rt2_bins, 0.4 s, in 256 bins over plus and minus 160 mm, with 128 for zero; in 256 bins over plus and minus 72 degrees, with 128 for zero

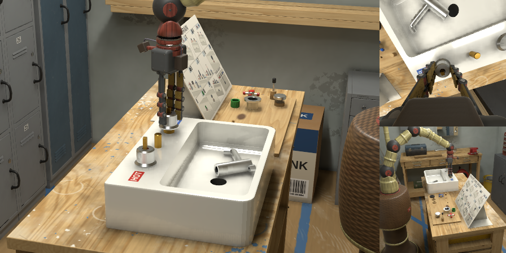R 513 453 1025, 0 1 -100, -11 99 1, 40. Base. Camera -469 1630 1606, 57 -73 -37, -79 -62 2

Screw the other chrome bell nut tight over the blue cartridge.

0 129 128 120 128 128 128 186 128 128 128
